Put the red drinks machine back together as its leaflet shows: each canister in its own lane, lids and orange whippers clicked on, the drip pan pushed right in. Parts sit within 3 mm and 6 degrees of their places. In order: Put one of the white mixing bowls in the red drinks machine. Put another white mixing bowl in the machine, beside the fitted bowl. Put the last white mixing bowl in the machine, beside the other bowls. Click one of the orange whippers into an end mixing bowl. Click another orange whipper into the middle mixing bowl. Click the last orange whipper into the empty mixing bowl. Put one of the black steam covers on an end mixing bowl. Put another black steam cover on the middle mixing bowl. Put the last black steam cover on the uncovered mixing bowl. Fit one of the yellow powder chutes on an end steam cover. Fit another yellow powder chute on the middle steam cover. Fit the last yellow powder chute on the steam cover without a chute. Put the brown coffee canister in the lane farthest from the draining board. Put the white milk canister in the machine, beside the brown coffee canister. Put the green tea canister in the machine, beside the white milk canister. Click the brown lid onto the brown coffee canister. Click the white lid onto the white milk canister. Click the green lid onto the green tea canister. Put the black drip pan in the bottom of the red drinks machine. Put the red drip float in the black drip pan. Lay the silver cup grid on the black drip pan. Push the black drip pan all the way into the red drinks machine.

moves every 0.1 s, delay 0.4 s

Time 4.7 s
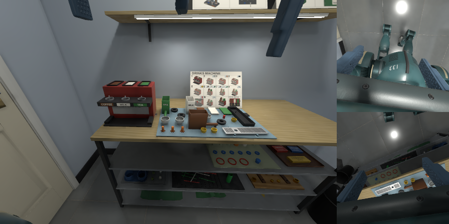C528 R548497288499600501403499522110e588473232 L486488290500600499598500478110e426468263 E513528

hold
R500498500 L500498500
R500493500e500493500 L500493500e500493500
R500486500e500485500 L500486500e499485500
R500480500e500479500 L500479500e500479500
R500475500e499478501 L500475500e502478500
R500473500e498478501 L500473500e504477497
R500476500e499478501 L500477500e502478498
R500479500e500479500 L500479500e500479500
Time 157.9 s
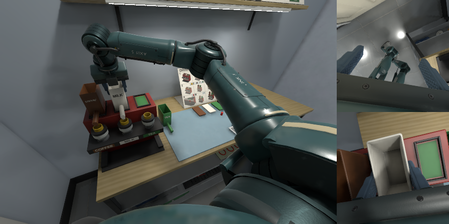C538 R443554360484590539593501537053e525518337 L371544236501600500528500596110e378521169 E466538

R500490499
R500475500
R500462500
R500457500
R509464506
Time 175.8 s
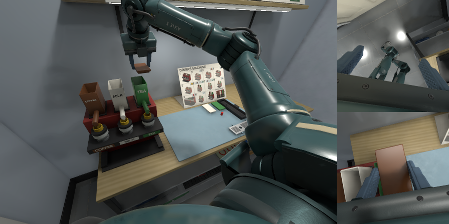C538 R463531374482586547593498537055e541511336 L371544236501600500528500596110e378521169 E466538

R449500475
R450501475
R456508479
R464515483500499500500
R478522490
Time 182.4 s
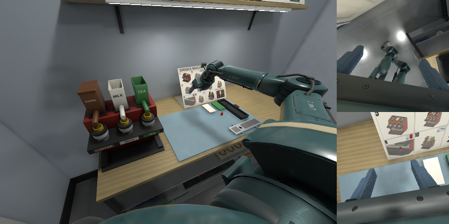C538 R546585418479581555593500536069e594538322 L371544236501600500528500596110e378521169 E466538

R539532511
R529531509501500501500e492507507
R518529506
R507516503
R502507500
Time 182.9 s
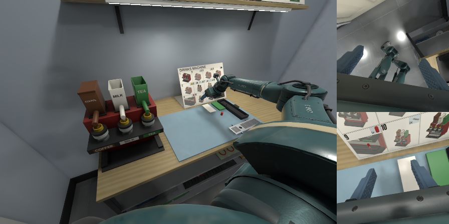C538 R568602424478579557593500536069e594542321 L371544236501600500528500596110e378521169 E466538

hold
hold
hold
hold
hold
R499500500
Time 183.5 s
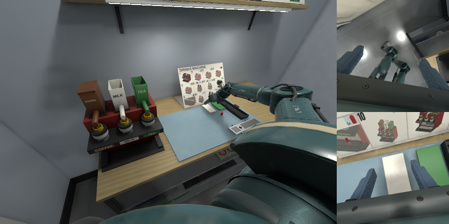C538 R573610426478579558593500536069e591544323 L371544236501600500528500596110e378521169 E466538

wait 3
R500509500
R500518501500499501500
R500520501
R500517500
R500515500
R500515500
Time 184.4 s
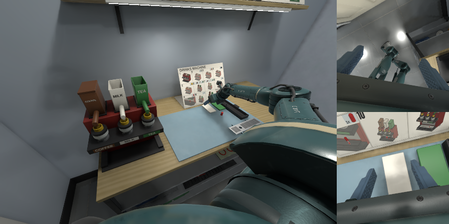C538 R572614426477579557593501537069e590546324 L371544236501600500528500596110e378521169 E466538

R500510500
hold
hold
R500500499500500500460
R501500500500500500460
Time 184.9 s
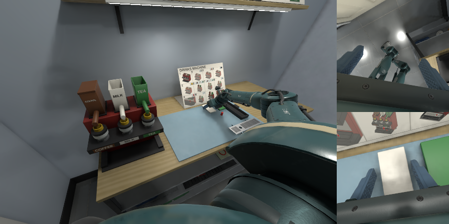C538 R572622426476579557593501537069e587550325 L371544236501600500528500596110e378521168 E466538

R501500500500500500460
R500500500500500500460
R499500500500500500490
R500500500500500500490
R500498500500500500490
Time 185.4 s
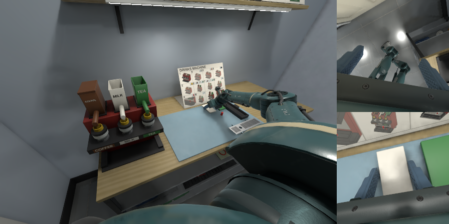C538 R573622426476578557593501537055e587550325 L371544236501600500528500596110e378521169 E466538

R500490500
R500482500
R500477500
R500478500
R500485500
hold
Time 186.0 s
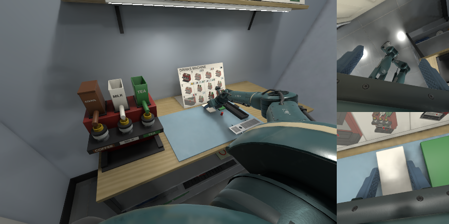C538 R573619426477578558593501537055e589548324 L371544236501600500528500596110e378521168 E466538

hold
hold
R484485493
R469470485
R462463481
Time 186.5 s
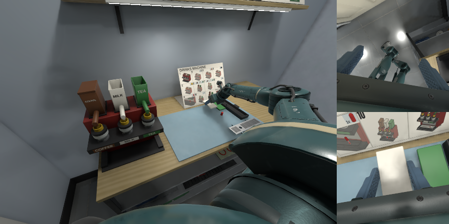C538 R573612426477578557593501537055e591545323 L371544236501600500528500596110e378521169 E466538

R463464481499500500500
R462464482
R462464482
R462463482
R462464482
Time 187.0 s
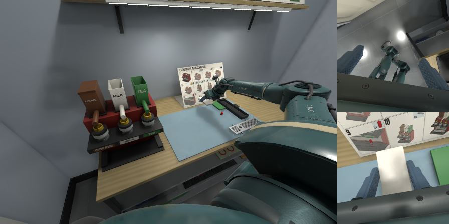C538 R558598419477579557593501537055e597540319 L371544236501600500528500596110e378521169 E466538

R462464482
R461463482500500499500
R462463482
R462464482e487490511
R462464482e485489512
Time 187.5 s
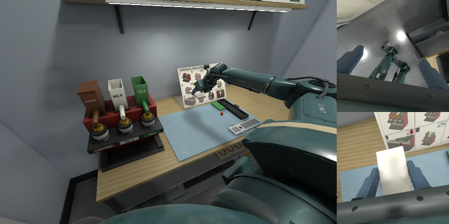C538 R538578409477579557593501537055e597537318 L371544236501600500528500596110e378521169 E466538

R462464482e481487514
R461466481
R460466481
R459469480
R457470480
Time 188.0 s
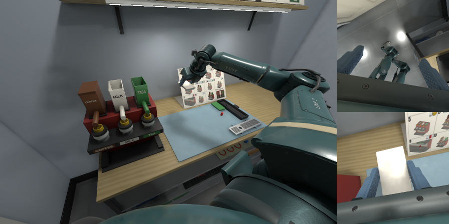C538 R518559399477579557593500537055e590532325 L371545236501600500528500596110e378521169 E466538

R455474479
R455476478
R454481477e465482510
R453484477
R452489476
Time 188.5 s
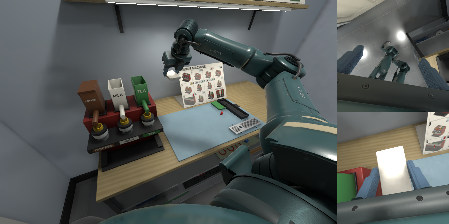C538 R496543389477579557593500537055e575524333 L371544236501600500528500596110e378521169 E466538

R450492476
R450496476
R450499475
R451500475
R452501476
